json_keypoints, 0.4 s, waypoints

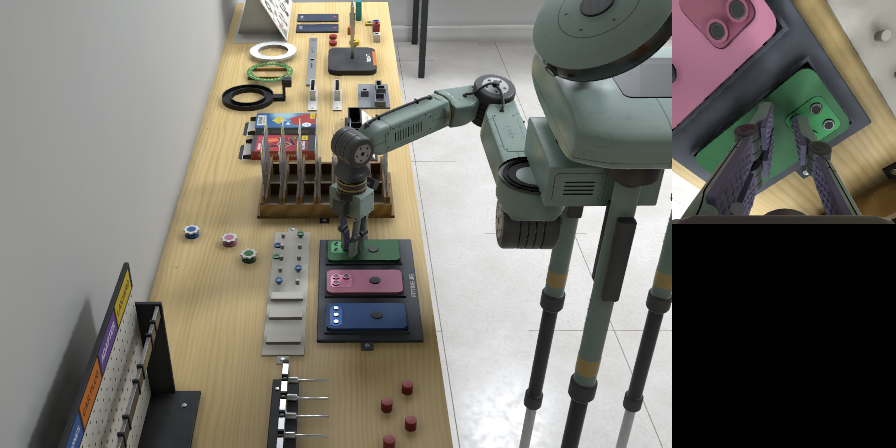R 565 -170 44, 1 -1 -100, 77 -64 1, 19. Base. Camera 591 1365 1120, 0 -83 -55, -100 0 -1
{"arm": {"points": [563.8, -169.0, 163.9, 549.9, -157.5, 43.7, 580.0, -182.5, 44.2]}, "base": [0.0, 0.0, 0.000]}

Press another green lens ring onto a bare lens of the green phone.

{"arm": {"points": [599.1, -194.9, 187.8, 587.9, -179.1, 67.8, 610.6, -211.2, 67.9]}, "base": [0.0, -0.1, 0.000]}
